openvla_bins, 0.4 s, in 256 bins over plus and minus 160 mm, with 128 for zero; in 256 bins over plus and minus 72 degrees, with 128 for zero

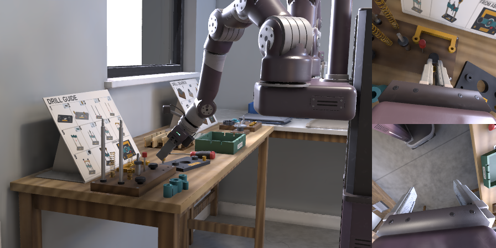R 454 -149 1737, -2 99 15, -83 -10 56, 94. L -79 102 1555, -63 72 27, 26 -14 96, 12. Base. Camera 407, 2 -99 -15

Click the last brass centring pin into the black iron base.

128 128 128 128 128 128 255 151 125 160 128 147 131 0 128 128 128
